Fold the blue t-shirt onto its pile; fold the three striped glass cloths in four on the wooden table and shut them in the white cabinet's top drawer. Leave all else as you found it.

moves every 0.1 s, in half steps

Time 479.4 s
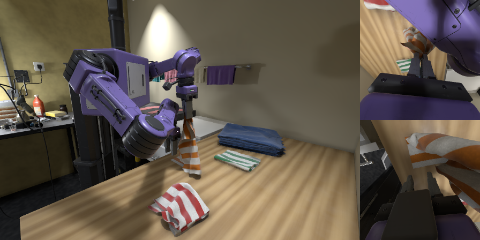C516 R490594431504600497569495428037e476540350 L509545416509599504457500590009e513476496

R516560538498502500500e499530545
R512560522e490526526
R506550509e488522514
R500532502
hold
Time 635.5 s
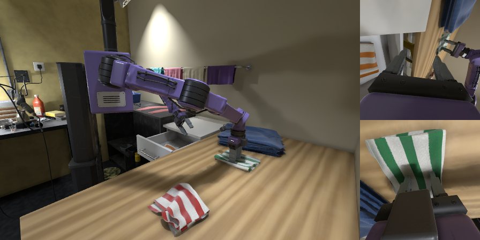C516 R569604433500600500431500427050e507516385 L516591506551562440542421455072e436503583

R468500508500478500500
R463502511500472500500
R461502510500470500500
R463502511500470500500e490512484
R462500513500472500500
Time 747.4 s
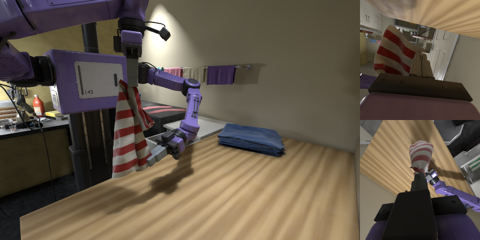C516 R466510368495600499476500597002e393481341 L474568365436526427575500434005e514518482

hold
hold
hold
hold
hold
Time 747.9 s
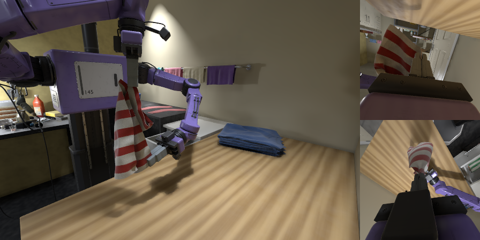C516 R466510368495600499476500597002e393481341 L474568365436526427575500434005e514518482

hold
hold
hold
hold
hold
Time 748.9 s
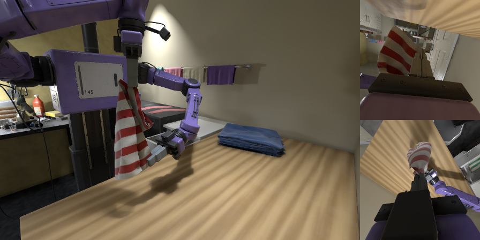C516 R466510368495600499476500597002e393481341 L474568365436526427575500434005e514518482

hold
hold
hold
hold
hold
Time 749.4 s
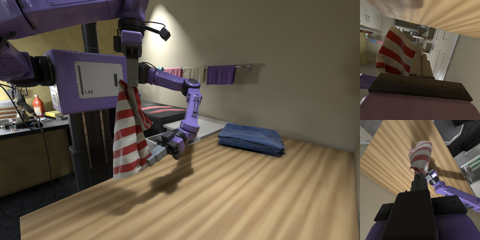C516 R466510368495600499476500597002e393481341 L474568365436526427575500434005e514518482

hold
hold
hold
hold
hold
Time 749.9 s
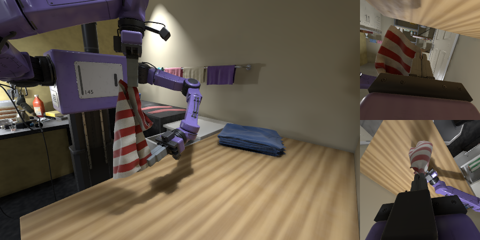C516 R466510368495600499476500597002e393481341 L474568365436526427575500434005e514518482

hold
R496502501 L507494513501500499500
R494502500 L518488527504500496500
R493502498 L533474546507500493500
R492504497 L541464560510500490500
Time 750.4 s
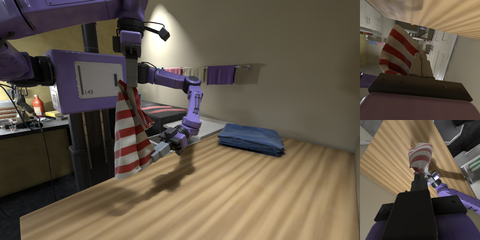C516 R465510368495600499476500597002e392481341 L478566369438529428576500435005e515515486

R490506496 L546452564512500489500
R487508493 L546444564513502487500
R486510491 L540438559516502485500e505426543
R486514488 L537432553520502483500e499420537
R485518490e493514493 L532426550522502482500e495418530
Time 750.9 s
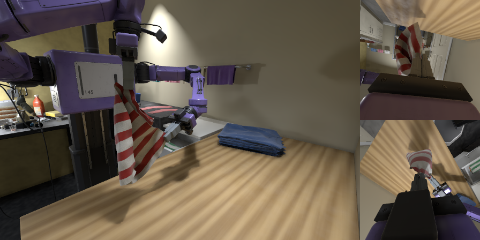C516 R463512366495600499476500597002e390483339 L487553382441543432575500434005e517499498

R485520490 L530422546523502481500e491416525
R485522490 L526418541523502481500e488420517
R485526490 L522416537523502481500
R489526491 L515414530524504479500
R492528494 L508412523524504479500
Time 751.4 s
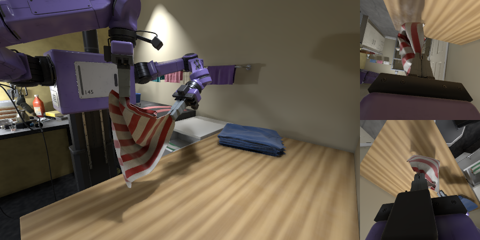C516 R461517363495600499476500597002e387486337 L492536390447561441575500433005e514482505

R494528497 L501410516526504478500
R494528500 L497406511523502478500
R496528501 L491406508523504478500
R497528503 L489406505523504478500
R497530503 L486408503524504479500
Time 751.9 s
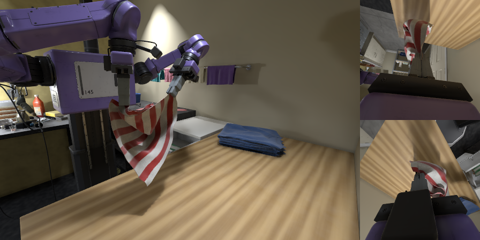C516 R460523363495600499476500597002e386490336 L492516392457578454573500432005e508466503

R499530501 L484410498522504479500
R497526500 L483424497519502482500
R497520500 L486442497514502486500
R497512503 L489466500
hold
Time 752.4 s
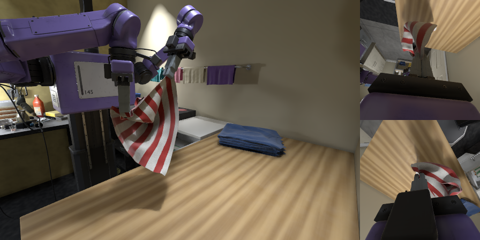C516 R460528363495600499476500597002e386493335 L489503391465587464572500431005e501454496

hold
hold
R499500501
hold
hold
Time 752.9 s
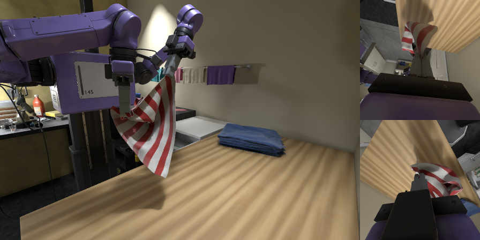C516 R461528363495600499476500597002e386493335 L489502391465587464572500431005e501453496

hold
hold
hold
hold
hold
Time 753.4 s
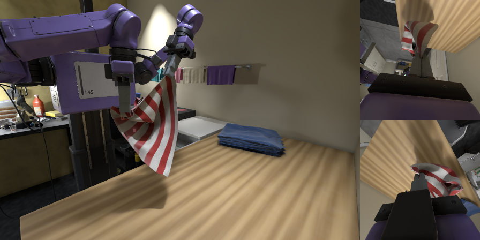C516 R461528363495600499476500597002e386493335 L489503391465586464572500431005e501454496

hold
hold
hold
hold
hold
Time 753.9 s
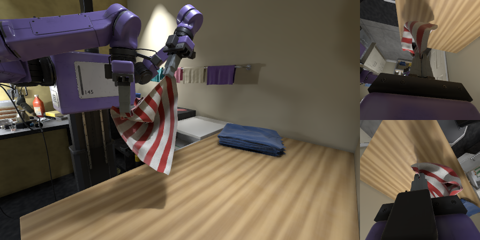C516 R461528363495600499476500597002e386493335 L489503391465587464572500431005e501454496

hold
hold
hold
hold
hold
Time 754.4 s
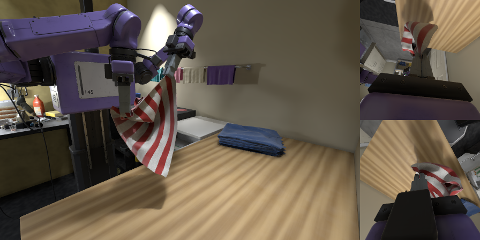C516 R461528363495600499476500597002e386493335 L489503391465587464572500431005e501454496

hold
hold
hold
hold
hold
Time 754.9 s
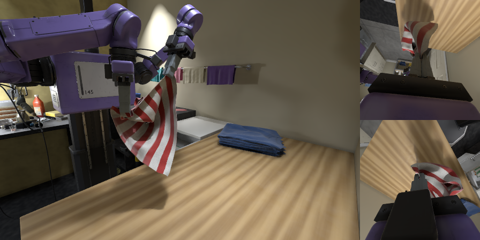C516 R461528363495600499476500597002e386493335 L489503391465587464572500431005e501454496

hold
hold
hold
hold
hold
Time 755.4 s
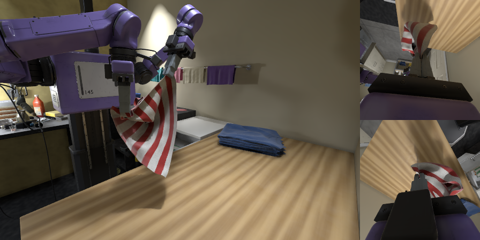C516 R461528363495600499476500597002e386493335 L489503391465587464572500431005e501454496

hold
hold
R497502503500500500540
R497502503500500500540
R499502501500500500529
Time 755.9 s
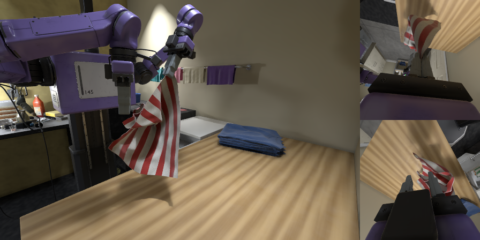C516 R460528363495600499476500597044e386493335 L489503391465587464572500431005e501454496

hold
R497500500
R492500497500504500500 L497498500
R485498493500512503500 L494492500501500499500
R473496484500524506500 L489484497503500497500
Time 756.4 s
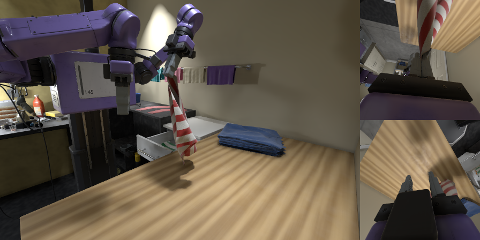C516 R459527362494600499480500598044e385493335 L489502390465587464572500431005e500453496

R462494475498534507500 L486478494504500496500
R458494471500542508500e473484492 L483476494504500496500e495492469
R457496472500544508500e470486492 L485476493504502496500
R462498475501544510500e479486495 L486480494503500497500
R468500481503544511500e484482498 L490486496503500497500
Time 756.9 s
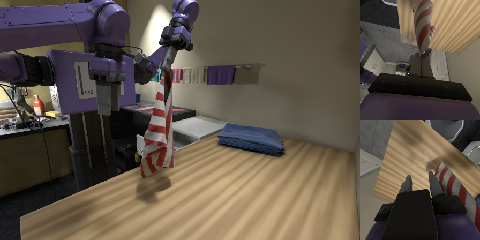C516 R451527356488599502509499600044e378489333 L486497389468589467572500430005e498451493

R473500484505544514500e492486500 L492490497
R475504485508542514500e496486501 L492492497501500499500
R476506487511542514500e494492500 L492492497
R476510487513540513500e493498498 L492494497
R478512488513542513500 L490494498500500497500
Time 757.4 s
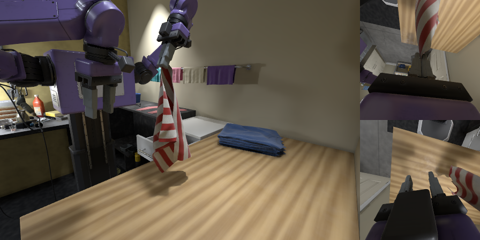C516 R447527353480597514540495592044e374485333 L485495387468589468572500431005e497449491

R478514488511542514500 L492496500
R479514490511542514500 L492496500
R480516491511542514500 L493496498501500499500
R480518491513540513500 L493496498
R482518493514540514500 L493496498
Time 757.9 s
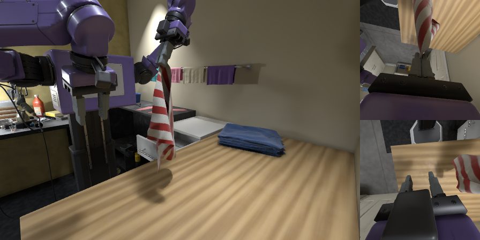C516 R443531350477593529566493574044e370485332 L484494387470590469572500430005e496448490

R482520493514542514500 L494496500
R485520495513542513500 L494496500
R487520496511542514500 L496498501501500499500
R489520497511540514500e497518497 L496498501
R490520496511540514500
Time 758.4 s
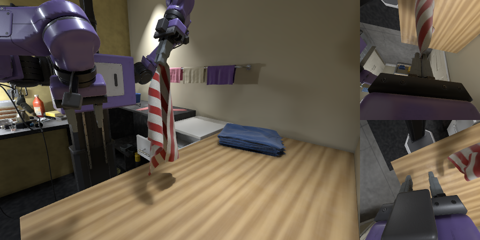C516 R440534349479587544586496550044e367486331 L483493386470590469572500431005e495447489

R492520497513542513500 L496500501
R493520498514542512500
R494518500515542510500 L496500501501500499500
R496518501518540505500
R497516503521538499500
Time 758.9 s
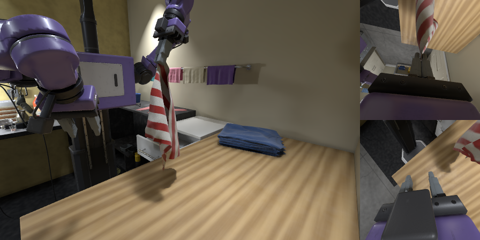C516 R440538348488580559598498522044e362490331 L483493386471591470572500430005e495447488

R497518503523538495500
R497516503524538493500
R497516503524538493500
R497516503524538493500
R497516503523538495500
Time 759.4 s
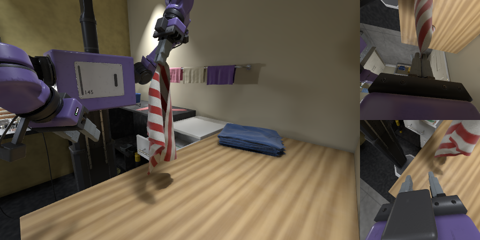C516 R440541349508570571600493496044e352495330 L483493386471591470572500430005e495447488

R499518501523540495500
R499518501523540495500
R499518501524540493500
R499518504524538493500
R499518504524538493500
